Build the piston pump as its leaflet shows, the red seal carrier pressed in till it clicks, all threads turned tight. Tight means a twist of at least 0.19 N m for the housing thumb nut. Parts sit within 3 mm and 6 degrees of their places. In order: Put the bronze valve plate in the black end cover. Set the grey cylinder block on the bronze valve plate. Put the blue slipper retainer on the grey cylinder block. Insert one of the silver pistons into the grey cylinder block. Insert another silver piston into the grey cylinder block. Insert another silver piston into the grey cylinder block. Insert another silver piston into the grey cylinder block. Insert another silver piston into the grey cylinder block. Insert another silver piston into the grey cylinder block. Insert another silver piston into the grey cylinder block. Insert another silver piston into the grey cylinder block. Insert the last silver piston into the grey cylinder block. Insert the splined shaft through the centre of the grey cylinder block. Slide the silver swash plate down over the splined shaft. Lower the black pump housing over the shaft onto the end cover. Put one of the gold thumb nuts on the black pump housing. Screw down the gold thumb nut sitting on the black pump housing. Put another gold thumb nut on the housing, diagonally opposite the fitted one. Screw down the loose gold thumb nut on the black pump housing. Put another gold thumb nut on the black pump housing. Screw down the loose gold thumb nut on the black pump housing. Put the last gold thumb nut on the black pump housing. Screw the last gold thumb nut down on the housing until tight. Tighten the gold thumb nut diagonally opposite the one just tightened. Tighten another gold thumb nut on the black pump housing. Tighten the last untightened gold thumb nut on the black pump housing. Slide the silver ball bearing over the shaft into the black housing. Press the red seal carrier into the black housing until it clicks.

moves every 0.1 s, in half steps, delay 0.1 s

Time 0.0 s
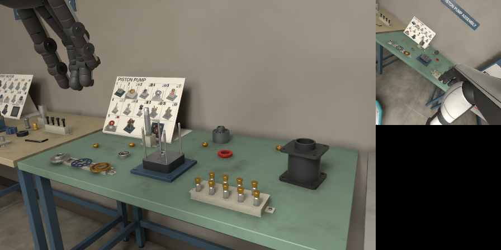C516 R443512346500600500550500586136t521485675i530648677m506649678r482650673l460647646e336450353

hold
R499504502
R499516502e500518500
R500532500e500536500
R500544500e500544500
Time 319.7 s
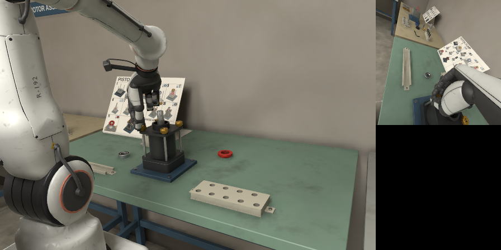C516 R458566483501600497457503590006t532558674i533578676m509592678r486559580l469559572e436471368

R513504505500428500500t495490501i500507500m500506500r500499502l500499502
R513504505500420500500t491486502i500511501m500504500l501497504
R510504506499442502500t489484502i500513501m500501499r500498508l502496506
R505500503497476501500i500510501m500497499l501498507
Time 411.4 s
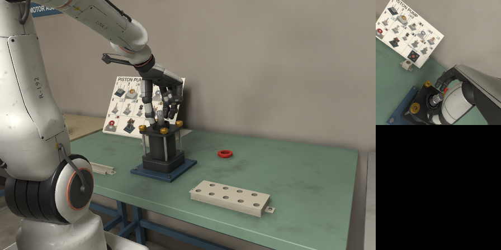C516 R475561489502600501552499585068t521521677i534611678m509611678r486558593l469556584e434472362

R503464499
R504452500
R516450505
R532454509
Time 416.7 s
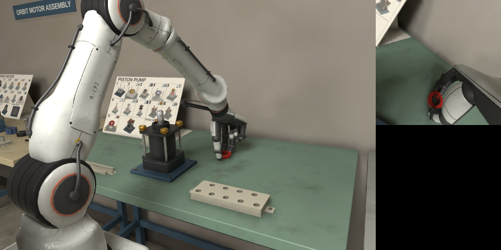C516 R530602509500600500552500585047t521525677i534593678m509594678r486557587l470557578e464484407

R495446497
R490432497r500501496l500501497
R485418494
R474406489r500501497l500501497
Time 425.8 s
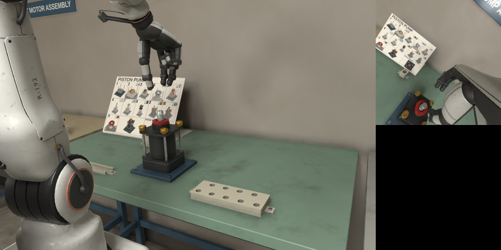C516 R475532490500600499552500586066t521523676i533610678m509611678r486557594l469556584e434472360

hold
hold
hold
hold
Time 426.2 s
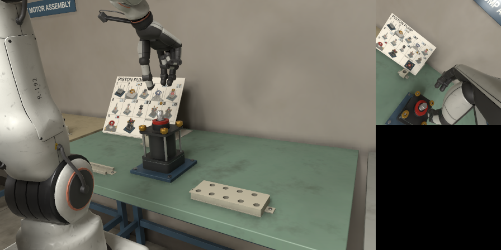C516 R475532490500600499552500586066t521523676i533610678m509611678r486557594l469556584e434472360

hold
hold
hold
hold
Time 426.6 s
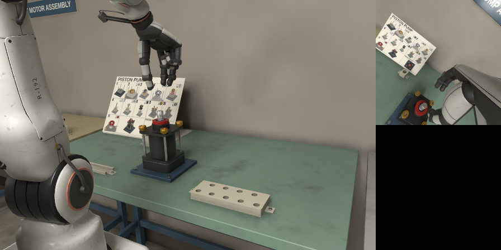C516 R475532490500600499552500586066t521523676i533610678m509611678r486557594l469556584e434472360

done
